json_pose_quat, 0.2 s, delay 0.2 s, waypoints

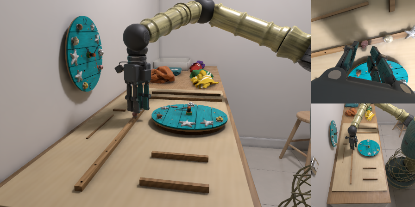R 784 -122 69, 0 0 -100, -70 -71 0, 36. Base. Camera 775 709 317, -6 -96 -28, -100 6 -1
{"arm": {"position": [0.784, -0.122, 0.069], "rotation": [0.002, -0.925, 0.380, 0.001], "gripper": 0.036}, "base": [0.000, 0.000, 0.000]}

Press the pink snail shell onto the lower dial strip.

{"arm": {"position": [0.784, -0.122, 0.068], "rotation": [0.002, -0.924, 0.381, 0.001]}, "base": [0.000, 0.000, -0.001]}
